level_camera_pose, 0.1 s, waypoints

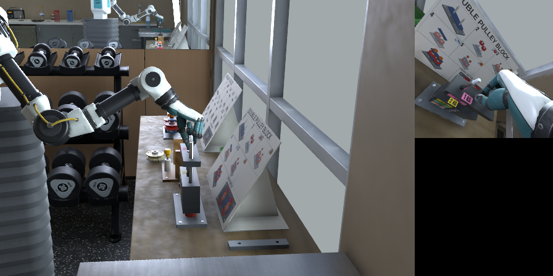R -37 448 1360, 7 98 -18, 99 -5 10, 0, tips 16 41 125, 18 46 123, 6 45 63, -10 43 56, -22 42 51. Base. Camera 661, 1 30 95, 100 -2 0
R491612590507598482599495510000t500500500i500500500m500500500r500500500l500500500 B500500500

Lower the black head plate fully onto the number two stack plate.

R491613590507598482599495510000t502532485i504479486
